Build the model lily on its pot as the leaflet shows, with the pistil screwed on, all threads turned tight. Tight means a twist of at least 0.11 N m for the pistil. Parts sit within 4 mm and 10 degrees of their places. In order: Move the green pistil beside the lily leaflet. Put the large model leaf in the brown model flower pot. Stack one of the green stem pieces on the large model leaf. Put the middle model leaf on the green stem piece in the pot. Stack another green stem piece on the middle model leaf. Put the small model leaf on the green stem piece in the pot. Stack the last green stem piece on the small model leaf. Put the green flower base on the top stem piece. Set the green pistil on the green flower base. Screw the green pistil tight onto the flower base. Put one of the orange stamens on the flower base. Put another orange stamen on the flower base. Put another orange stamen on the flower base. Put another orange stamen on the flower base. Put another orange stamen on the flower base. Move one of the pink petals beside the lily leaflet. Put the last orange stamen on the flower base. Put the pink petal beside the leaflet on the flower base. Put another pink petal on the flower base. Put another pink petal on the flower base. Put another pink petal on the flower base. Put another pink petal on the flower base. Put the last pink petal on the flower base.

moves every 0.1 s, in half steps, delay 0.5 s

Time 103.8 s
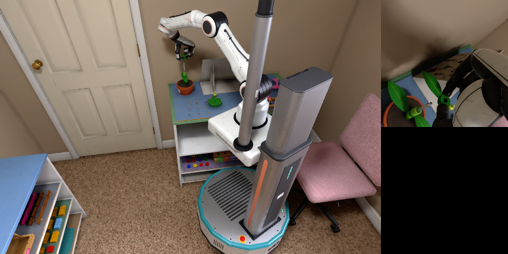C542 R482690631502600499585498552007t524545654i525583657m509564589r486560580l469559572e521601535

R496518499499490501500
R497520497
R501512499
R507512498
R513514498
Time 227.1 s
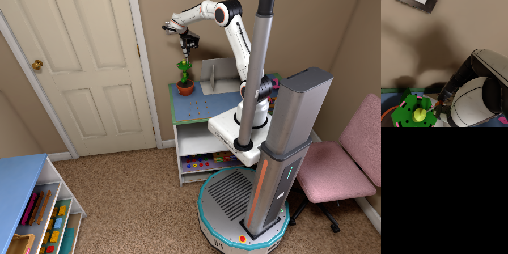C542 R487680634500600501544499590000t521551677i523579679m509564591r485560581l469559574e537582523

R500512497
R501510499t501507498i501494498
R503506500t500502499i500498499
Rt500499500i500501500
Rt500498500i500501500
Rt500498500i500502500
Rt500498500i500502500
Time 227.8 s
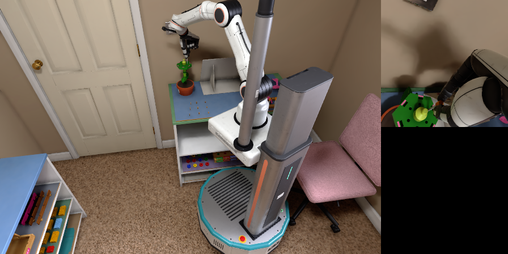C542 R486682634500600501544499590000t521551677i523579679m509564591r485560581l469559574e537583524

Rt500495500i499506500m500499502r500499502l500499502
Rt501497500m500499507l501498505
Rt501500500i499504499m500501506r500498509l500499505
Rm500501506l501498506
R501494499t500502500i499500500m500500503r500499506l501498505
R501476499i500499500m500500503r500500503l501498504
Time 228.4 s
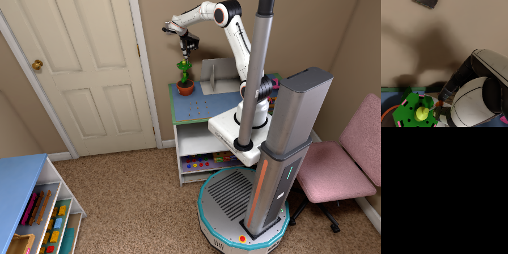C542 R487683634500600501544499590004t520547677i523582679m509564591r485560582l469559574e537583524

R507458495500502500500t500498500i500501500m499500503r500500503l501500502
R539454481500512500500m499500503
R575462465499526501500l500500501
R594484456499532501500m500499502
R602506452499532499500
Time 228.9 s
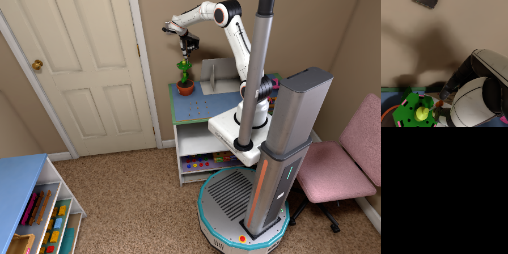C542 R486682634500600501544499590007t521547677i522587679m509563600r486557591l469556583e537582524

R602520452497534497500m500499502
R605524449497536497500l501500500
R604528451499536499500
R604532451497538497500
R600532453497538497500
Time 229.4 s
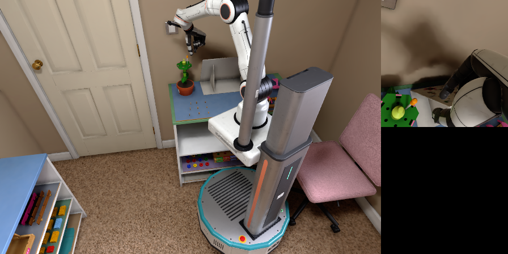C542 R502674626499600501560500580009t521545677i522587678m509563604r486557594l469555585e546575515

R602534452497538497500
R601534451497538497500
R601536451498540496500
R600538453500540497500
R600540453499540499500
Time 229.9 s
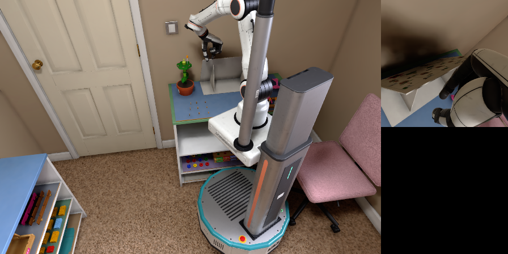C542 R530681614499600500584501555009t521545677i522588678m509562605r486557594l470555585e554571509

R598540454499540499500
R598540454497540497500
R598542451497540497500
R597544453499538499500
R598546454500538497500
